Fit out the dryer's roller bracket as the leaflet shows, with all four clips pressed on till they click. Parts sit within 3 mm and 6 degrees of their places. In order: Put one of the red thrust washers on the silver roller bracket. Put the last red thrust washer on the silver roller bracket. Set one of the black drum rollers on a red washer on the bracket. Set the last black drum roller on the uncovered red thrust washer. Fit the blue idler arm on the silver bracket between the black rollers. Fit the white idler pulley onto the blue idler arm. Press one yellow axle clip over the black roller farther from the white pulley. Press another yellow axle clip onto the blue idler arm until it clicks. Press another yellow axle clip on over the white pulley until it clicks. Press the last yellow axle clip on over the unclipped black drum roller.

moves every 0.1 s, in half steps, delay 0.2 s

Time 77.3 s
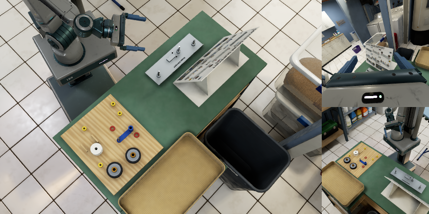C570 R486759415596527503496525403110e361723465

hold
B495500500
B482500500
B465500500
B452500500
B447500500
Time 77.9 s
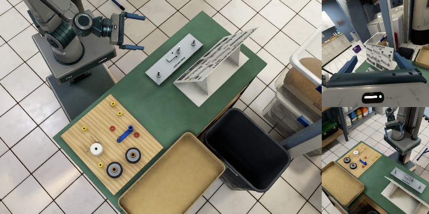C570 R484759418596528504496525403110e359723468

B451500500
B461500500
B478500500
hold
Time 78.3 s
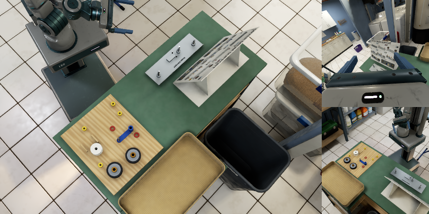C570 R473759437596527503496525403110e349723485

hold
hold
hold
hold
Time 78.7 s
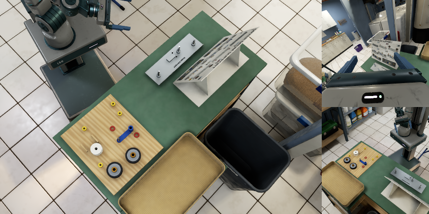C570 R471759439596527503496525403110e346723490

hold
R494510492500502503500
R488522480500506506460
R479544464499510513460
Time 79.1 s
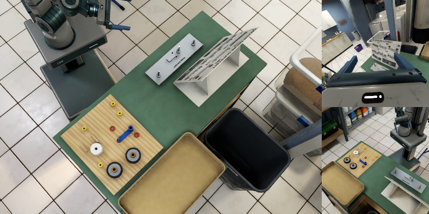C570 R471759439596527503496525403110e346723489

R472560448498514517460
R463574437498518520474
R460580432498520520500
R459582430498522523500
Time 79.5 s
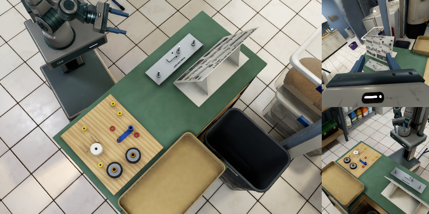C570 R466769431593536496486523404049e347723490

R457582429498522523500
R456582430498520523500
R456582430498520523500
R457582432498520523500
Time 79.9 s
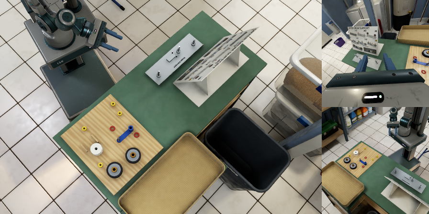C570 R457786417585550482469519407046e352722488

R457582432498522523500
R457580432498522523500
R456578433498520523500
R456576436498518523500
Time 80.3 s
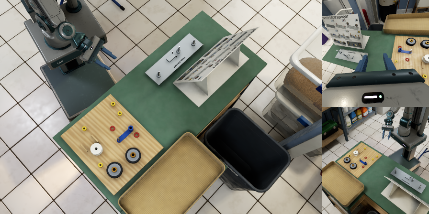C570 R448802403573562470454511412046e360720482

R462568442498518520500
R472550457499514516500
R481532474499510510500
R490516488
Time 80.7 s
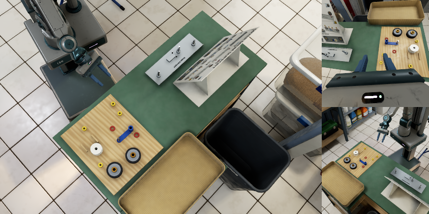C570 R440817390558571461442502418046e369719472

hold
hold
hold
hold
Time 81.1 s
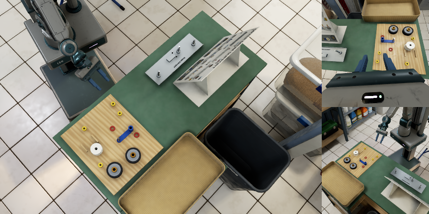C570 R438820388555572459440500420046e372719469

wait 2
R500508492
R502520480
R505538463499502501500
R509554450
R510566440501504501500
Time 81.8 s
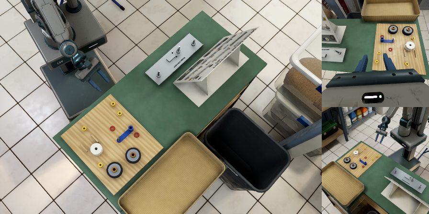C570 R439822386555572459440500420046e375719467

R511572433501504501500
R510574432500504500500
R510574432500504500500
R509574429500504500500
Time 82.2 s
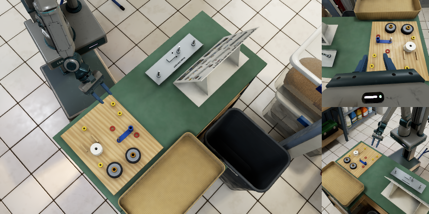C570 R441835375553573458438500422046e388723451

R510574432500504500500
R508570436500504500500
R508562445500504500500
R507544457
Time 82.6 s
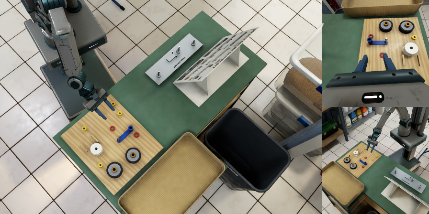C570 R442850361552574457436500423046e401733434

R504528473499502501500e526528478
R501512487
hold
hold
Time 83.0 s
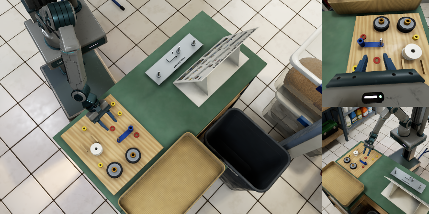C570 R444860351551574456434500424046e408742424

hold
hold
hold
hold
R500510500
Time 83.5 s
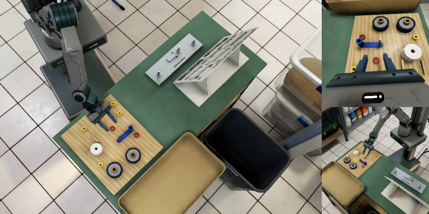C570 R444861351551574455434499425046e409743424

R501522499
R503536497
R503542497
R503540497
R503530497
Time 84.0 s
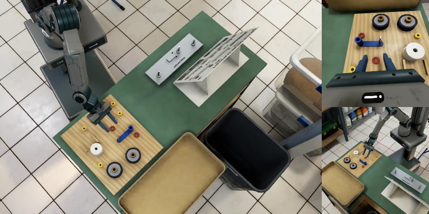C570 R444865351551574455434499425046e412746422

R501516499
hold
hold
R500500500501500499460
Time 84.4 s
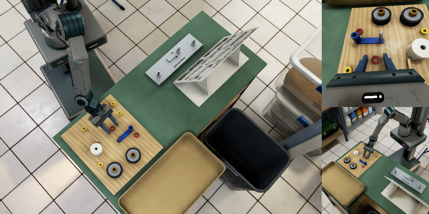C570 R445871350551574455434499425046e415750419

R500500500501500499460
R500500500500500500460
R500500500500500500490
R500500500500500500490
